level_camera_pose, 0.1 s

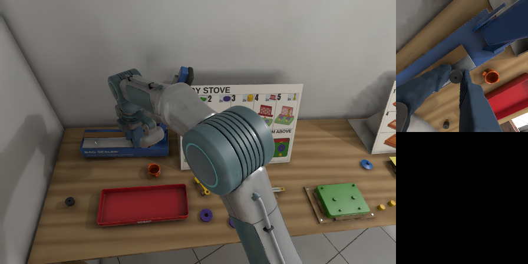R -147 669 477, 0 100 -1, 70 0 -71, 24. Base. Camera 752, 7 78 63, 100 -9 0
R463667369500600499570500429024 B500500500

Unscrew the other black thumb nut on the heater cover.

R464667370499600499589500455016
